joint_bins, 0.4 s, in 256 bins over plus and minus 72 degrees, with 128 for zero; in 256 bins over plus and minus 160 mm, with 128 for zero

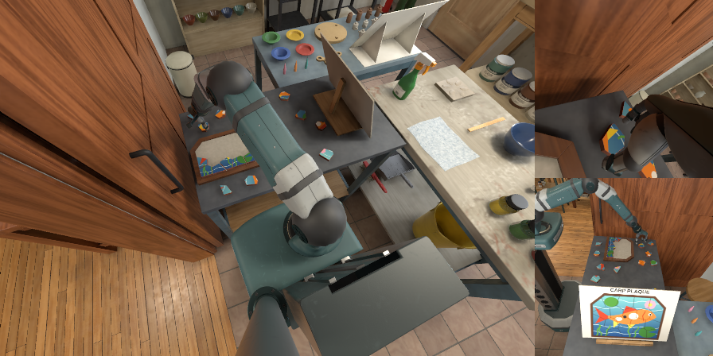R joints -14 61 78 4 -7, 722 171 44, 1 -7 -100, 94 33 -2, 44, tips 15 7 124, 15 87 125, 6 44 74. Torso joints 727. Base. Camera -3 148 817, 40 -17 -90, -40 -92 0

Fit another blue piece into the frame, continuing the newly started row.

128 131 125 127 125 117 128 128 128 128 128 128 128 128 128 128 128 128 128
